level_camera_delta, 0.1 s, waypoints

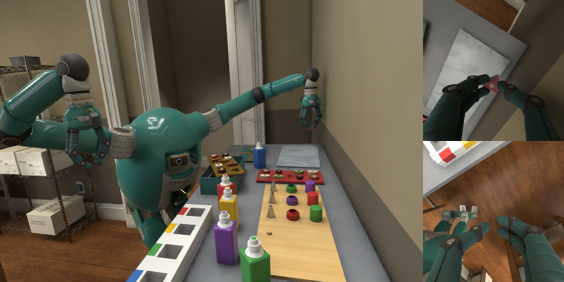R -328 181 631, 0 100 0, -65 0 -76, 12, tips 0 -15 145, 12 14 146, -12 14 147. L 460 256 1212, 0 100 -1, 99 0 17, 12, tips 0 15 146, 12 -15 147, -12 -14 147. Base. Camera 378, -2 23 97, 100 9 0

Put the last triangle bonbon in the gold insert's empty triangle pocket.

R500501500500500500499t500500500i500500500m500500500 L423475426501499501488t500494498i500503499m500504499 B500500500
